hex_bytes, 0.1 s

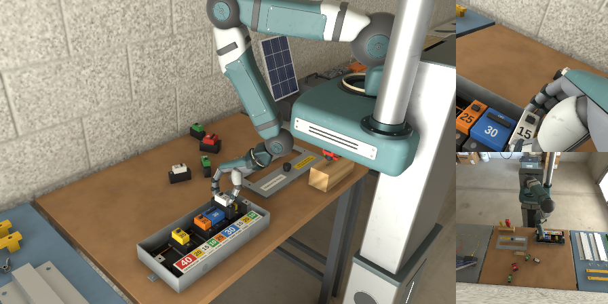R 0 682 922, -25 93 -27, -72 0 69, 39, tips 15 20 124, 20 74 125, 4 74 125. Base. Camera 1588, 1 50 86, 100 -2 0

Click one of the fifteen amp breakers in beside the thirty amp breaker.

7D37FE85F800800800BE6800800800800800800800800800800800800
